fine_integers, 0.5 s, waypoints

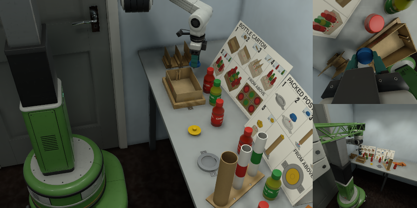R 624 125 135, 0 0 -100, -46 -89 0, 47. Base. Camera 137 -1266 1148, 16 73 -66, 98 -20 1
62367,12457,13470,-30516,7364,-54,4691,0,0,0

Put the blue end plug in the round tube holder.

54961,-6061,12115,-31117,4348,-43,3742,6,2,0
